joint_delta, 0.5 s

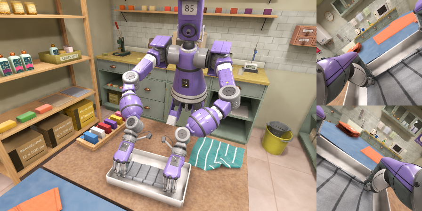R joints 90 15 -98 52 23 -33 77, 710 -71 828, 28 2 -96, 96 8 28, 0, tips 15 36 126, 21 50 126, 4 51 126, -13 47 122. L joints 93 22 -103 61 20 -41 89, 695 128 827, 27 2 -96, -96 -8 -27, 0, tips 15 -37 126, 22 -50 126, 4 -50 126, -13 -47 122. Torso joints 460. Base. Camera 1142 256 1449, -82 -33 -46, -40 92 4

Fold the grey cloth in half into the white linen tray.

R500498498492511504492524t500489498i500515499m500515500r500518500 L498500499497498501500524t499511499i500484500m500485500r500482500
